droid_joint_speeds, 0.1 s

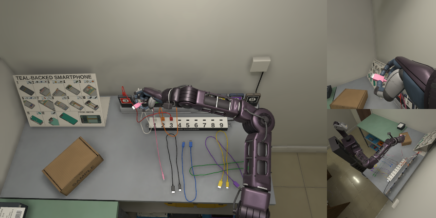R joints -7 105 26 93 95 -35 62, 541 -408 411, 63 49 -61, 75 -58 31, 6, tips 15 25 90, 16 50 91, 5 38 52, -9 36 47, -18 35 43. Torso joints 647. Base. Camera 226 43 1240, 22 -47 -85, -95 -30 -8

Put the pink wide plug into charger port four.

[0.59, -0.68, -0.30, 0.51, -0.95, -0.73, -0.60, 1.00, 0.000, 0.000, 0.000, -0.003, 0.013, 0.006, 0.000, 0.000, 0.000, 0.000, 0.000, 0.000, 0.000, 0.000, 0.000, 0.000, 0.000, 0.000, 0.00]
